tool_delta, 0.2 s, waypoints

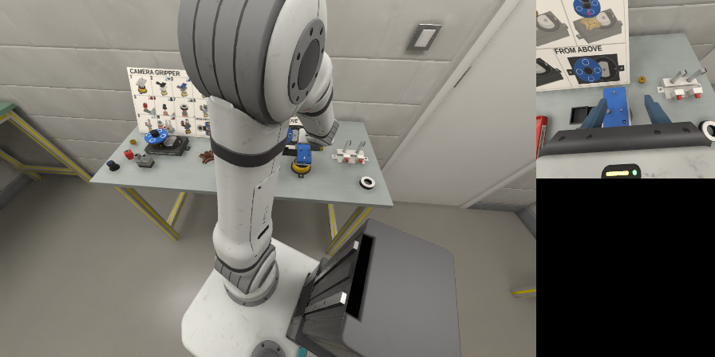R 170 475 557, 12 73 67, 99 -6 -12, 66. Base. Head -62 52. Camera 632, 0 79 62, 100 0 0

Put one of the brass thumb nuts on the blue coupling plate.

R562605525462495495473 B500500500 E502500
